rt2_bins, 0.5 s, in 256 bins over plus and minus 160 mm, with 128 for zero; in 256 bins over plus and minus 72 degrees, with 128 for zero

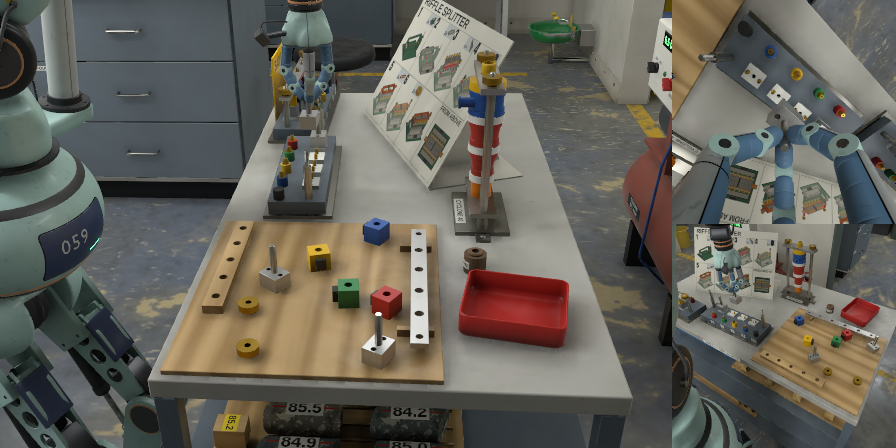R 321 356 183, 0 -2 -100, -46 89 -2, 5, tips 0 -10 145, 10 6 145, -8 5 145. Base. Camera 861 -841 634, -34 81 -48, 93 37 -3

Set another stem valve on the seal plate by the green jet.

0 122 158 84 128 128 134 255 128 128 128 128 128 128 128 128 128 128 128 128
